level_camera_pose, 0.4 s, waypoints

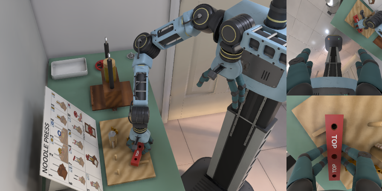R -8 1043 717, -1 100 0, -97 -1 25, 26, tips 19 -21 130, 19 21 130, -19 21 130, -19 -21 130. L 246 611 633, 0 100 0, -70 0 71, 112, tips 19 66 131, 19 -66 131, -19 -66 131, -19 66 131. Base. Camera 1083, 1 71 71, 100 -1 0
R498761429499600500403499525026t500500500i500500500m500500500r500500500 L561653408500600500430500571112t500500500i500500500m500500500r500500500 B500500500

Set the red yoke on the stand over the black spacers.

R498753432499600500403499523011t500525489i500463479m500463479r500537479 L562653408
